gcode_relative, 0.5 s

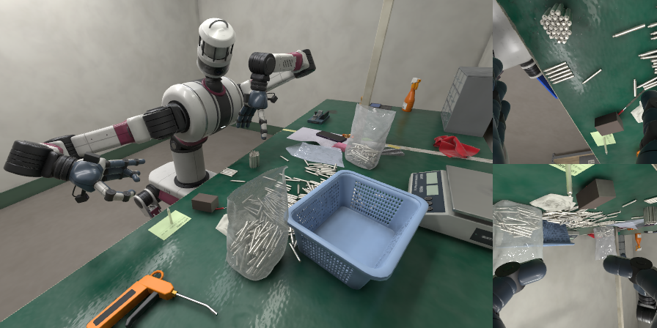R 374 -471 148, 60 64 -48, -73 68 -1, 50, tips 0 -35 131, 23 102 129, 0 33 132, -23 101 131. L 460 -23 182, -7 -16 -98, 91 -42 0, 126, tips 0 76 145, 23 -74 147, 0 -74 147, -23 -74 147. Camera 913 -722 492, -50 72 -49, 83 56 -3

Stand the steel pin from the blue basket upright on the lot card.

M2
